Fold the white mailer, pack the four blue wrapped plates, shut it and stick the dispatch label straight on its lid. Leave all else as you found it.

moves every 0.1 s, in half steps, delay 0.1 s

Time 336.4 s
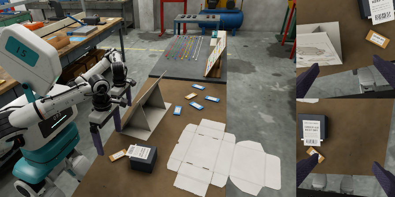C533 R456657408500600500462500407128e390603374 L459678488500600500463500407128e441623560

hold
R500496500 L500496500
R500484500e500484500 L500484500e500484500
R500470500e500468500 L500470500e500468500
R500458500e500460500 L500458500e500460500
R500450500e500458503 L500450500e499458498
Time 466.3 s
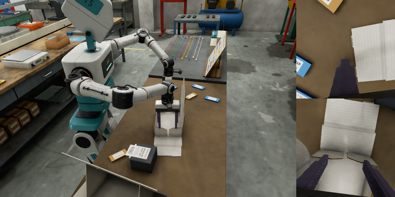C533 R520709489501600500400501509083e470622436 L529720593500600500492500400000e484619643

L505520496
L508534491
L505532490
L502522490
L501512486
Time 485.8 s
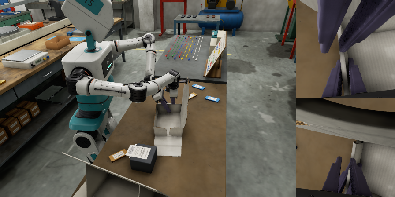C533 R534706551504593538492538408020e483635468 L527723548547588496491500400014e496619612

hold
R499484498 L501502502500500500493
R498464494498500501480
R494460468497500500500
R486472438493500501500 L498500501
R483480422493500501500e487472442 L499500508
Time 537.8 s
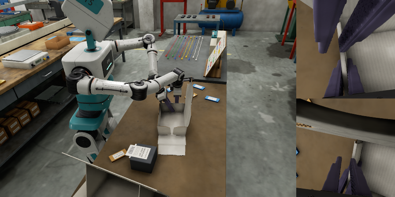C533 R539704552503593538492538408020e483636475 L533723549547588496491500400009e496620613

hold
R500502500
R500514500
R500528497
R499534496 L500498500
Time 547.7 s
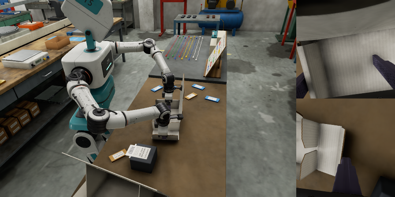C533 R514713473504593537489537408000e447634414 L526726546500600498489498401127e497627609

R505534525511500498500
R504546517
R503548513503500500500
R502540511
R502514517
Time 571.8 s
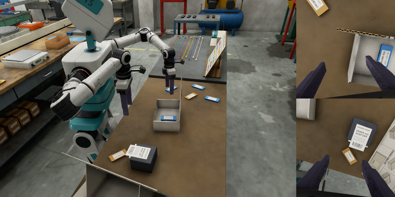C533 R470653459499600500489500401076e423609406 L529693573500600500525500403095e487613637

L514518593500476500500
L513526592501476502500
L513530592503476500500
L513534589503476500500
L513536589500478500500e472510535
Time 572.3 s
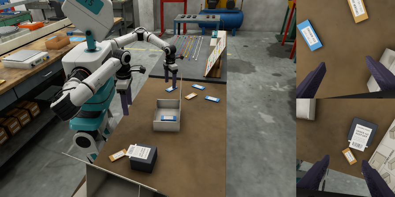C533 R470653459499600500489500401076e423609406 L532699599500600500547500412095e478618650

L513536589500478500500
L513534589502476499500
L513534586502476499500
L510528570500482500500
L508520549500488500500
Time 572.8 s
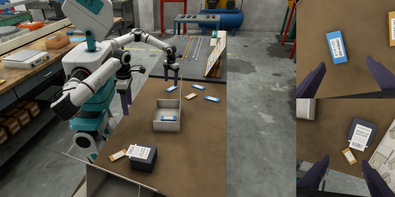C533 R470653459499600500489500401076e423610406 L536709623500600500565500424095e472622658

L504510523
L501502507502498499500
hold
hold
L500522497500500500481
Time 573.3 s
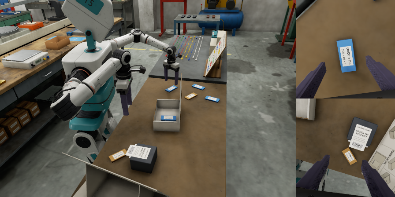C533 R470653459499600500489500401076e423610406 L536711628500600500568500427095e471622658

L502544496
L502554499
L502550499
L500538500
L500528500
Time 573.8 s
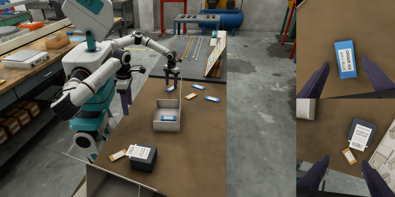C533 R470653459499600500489500401076e423609406 L536723627500600500568500427076e473627656

L500520500
L500512500
hold
L500502500
L500500500500500500460
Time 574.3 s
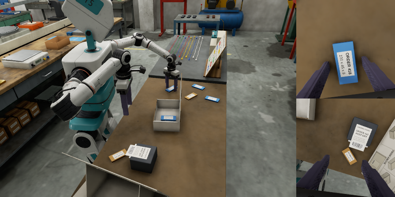C533 R470653459499600500489500401076e423609406 L536726627500600500568500427076e474629656

L500500500500500500460
L500500500500500500460
hold
L500500500500500500464
hold
hold
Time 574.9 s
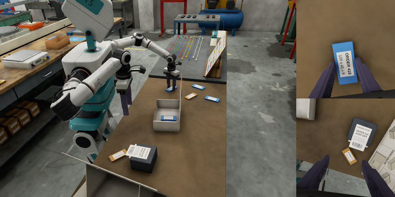C533 R470653459499600500489500401076e423609406 L537726627500600500568500427044e474629656

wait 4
L499460493
Re499500498 L497422481500502500500e492464507
L496414459500510500500e502462499
L492430438500518500500e509468489
L490446421500522500500
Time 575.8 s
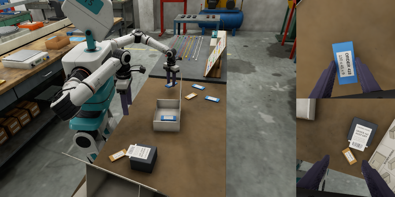C533 R470653459499600500489500401076e423609406 L535711619500600500563500422044e474621656

L487458414500524500500
L487464411500524500500
L487466411498522501500
L487468411498522501500
L487470411500524500500
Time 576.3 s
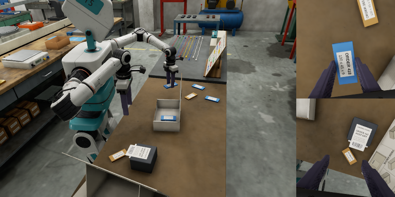C533 R470653459499600500489500401076e423610406 L532701594500600500544500410044e481617647

L487474408500524500500
L486480407498524501500e533486443
L486490407498524501500e532488439
L487496408499524498500
L486504407499524498500
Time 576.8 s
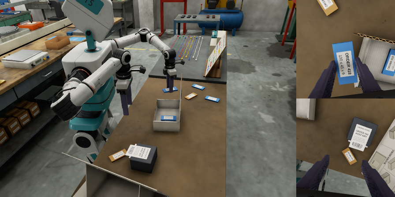C533 R470653459499600500489500401076e423609406 L529697568499600500522500402044e490615631

L486508407499524498500
L486510407500522500500
L486510407500522500500
L486512407499524498500
L487510411499522498500
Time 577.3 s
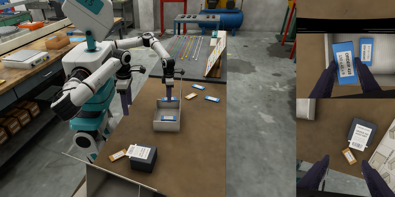C533 R470653459499600500489500401076e423609406 L525700542499600501499501400044e496618610

L490508427499518498500
L493506448499514498500e501500455
L496502474
hold
L500498500498500501500
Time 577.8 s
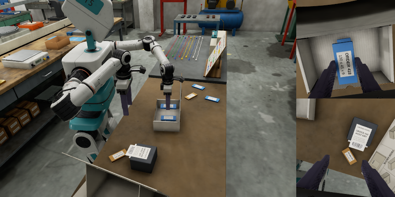C533 R470653459499600500489500401076e423609406 L523702530500600500489500401044e497619599

hold
hold
L500532500
L498566501
L498578501
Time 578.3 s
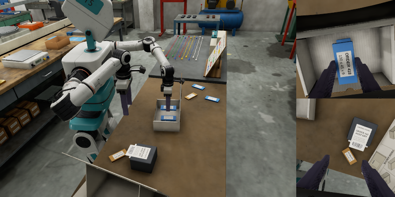C533 R470653459499600500489500401076e423610406 L523710530499600500489500401044e497623598

L500572500
L500552500
L500530500
L500514500
L500508500500500500520
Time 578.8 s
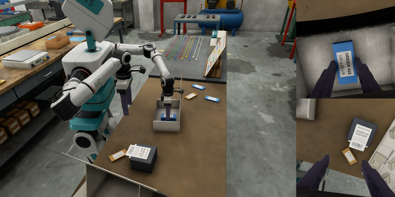C533 R470653459499600500489500401076e423610406 L523723530499600500489500401044e497631596

L500504500
hold
hold
hold
L500500500
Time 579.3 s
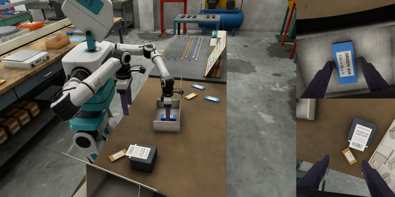C533 R470653459499600500489500401076e423610406 L523723530499600500489500401064e497631596

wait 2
L500454500
L501410502
L501394507
L499404520500498500540
L501428550502488499540
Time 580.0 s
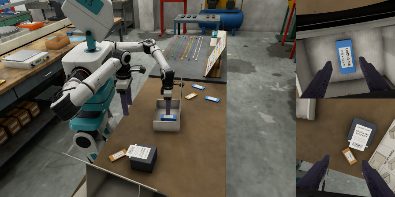C533 R470653459499600500489500401076e423610406 L523705531500600500489500401064e497620601

L503454580503476497540e492460567
L503480595503472497540
L501498602503472497540
L502504607503472497540
L503504605503472497500
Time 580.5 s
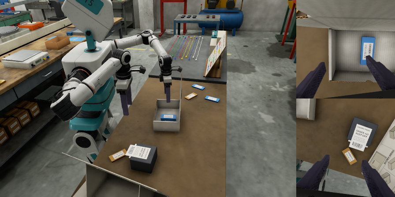C533 R470653459499600500489500401076e423610406 L523696552503600501509501400105e494614619

L502506604503472497500
L501506605506472498500e465494573
L501504605505472496500e461494568
L502504604503472497500e457500569
L502504607503472497500
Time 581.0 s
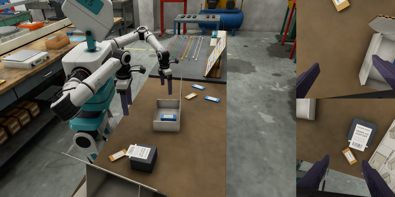C533 R470653459499600500489500401076e423610406 L524698584506600505538503408125e481613646

L502504607505472496500
L501506605505472496500
L502506604503472497500
L502504604503472497500
L501504605505472496500
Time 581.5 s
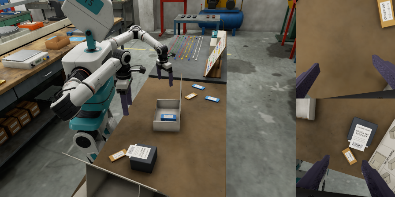C533 R470653459499600500489500401076e423609406 L524699614507599509562503422125e466617662

L501504605505472496500e451504535
L502504604505474496500
L502504604505474496500
L502504607503472497500
L501504605503472497500
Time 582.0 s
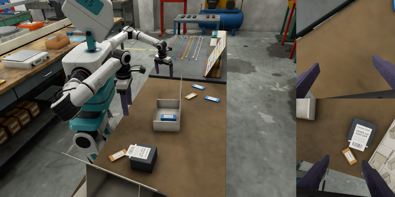C533 R470653459499600500489500401076e423610406 L524700643507599514580503441125e453620670

L501504605505472496500
L501504605503472495500
L501504599503474495500
L501504581505478496500
L501502560503484497500
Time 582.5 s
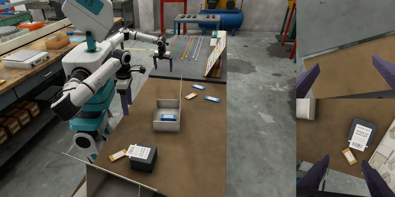C533 R470653459499600500489500401076e423610406 L523701672507598518593501464125e446623673

L500500531502492499500
hold
hold
hold
hold
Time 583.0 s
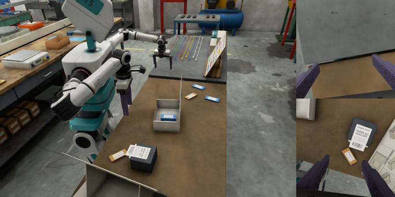C533 R470653459499600500489500401076e423610406 L523702677506598519595500469125e445623673

B500500499
B500500491
B500500476
L503500497 B500500460
Le506494498 B500500447
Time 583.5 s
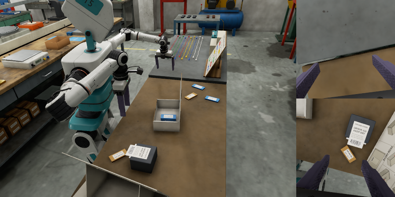C533 R464653455499600500482500402076e414610405 L533702669508598519593500462125e455623670

R499500498 B500500439
L502500499 B500500435
B500500435
R500500500 B500500441
B500500451
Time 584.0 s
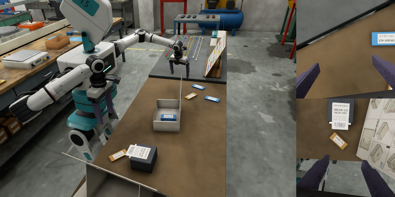C533 R441653442500600500459500409076e380610406 L560702633512598517581500441125e484622653

L498500501 B500500465
B500500482
R501500502 L500500503
L498500504
hold
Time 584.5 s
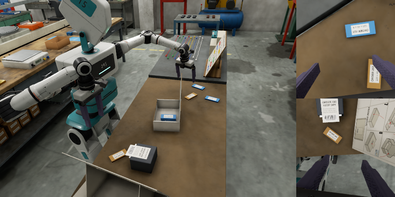C533 R435653439500600500453500412076e371610407 L565702623513598516577500436125e491622647

hold
hold
hold
hold
L542514512
L585526522
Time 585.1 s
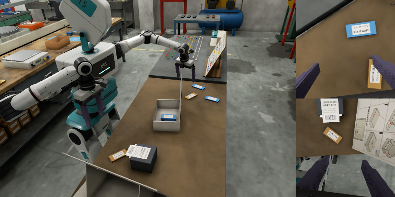C533 R434653439500600500453500412076e371609407 L568703624513598516577500436125e493622645

L596530523
L593528523
L577522518500502497500
L559516513
L533510508
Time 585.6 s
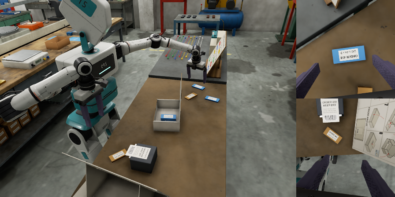C533 R435653439500600500453500412076e371609407 L591710630513598515576500435125e509626625

hold
hold
hold
L501522502
L501544502500502500500
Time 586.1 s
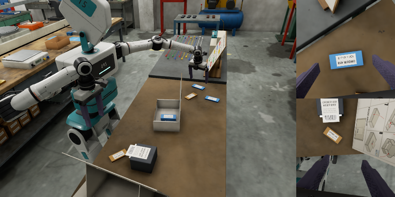C533 R435653439500600500453500412076e371609407 L592712630514598515576500435125e510628623

L503552500
L501550502
L500540500
L500528500
L502518499
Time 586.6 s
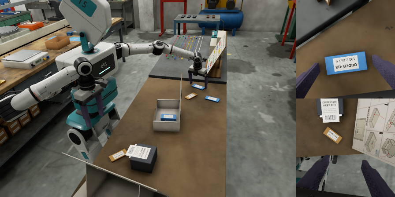C533 R435653439499600500453500412076e371609407 L592724630513598515576500435125e511635618

L500512500
L500506500
L500502500
hold
L500500500500500500460
L500500500500500500460
L500500500500500500460
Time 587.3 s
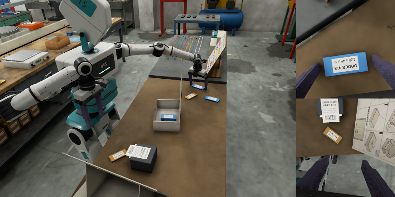C533 R435653439499600500453500412076e371609407 L592726630514598515576500435125e511636617

hold
L500500500500500500463
hold
hold
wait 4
L492460497
